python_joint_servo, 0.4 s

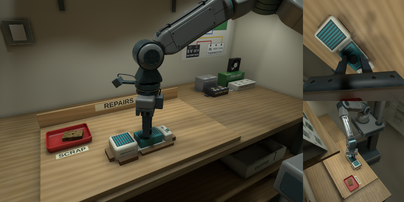R joints -17 56 52 89 -49 59 -156, 435 435 76, 1 1 -100, 86 -51 0, 34. Torso joints 567. Base. Camera -19 617 387, 84 -36 -41, -40 -92 0
arm.servo_j([-0.290, 0.970, 0.914, 1.562, -0.859, 1.036, -2.728])
arm.gripper.move(0.034)
torso.move(0.567)
base.move(0.000, 0.000, 0.000)

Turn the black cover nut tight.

arm.servo_j([-0.297, 0.964, 0.902, 1.560, -0.849, 1.031, -2.679])
arm.gripper.move(0.005)
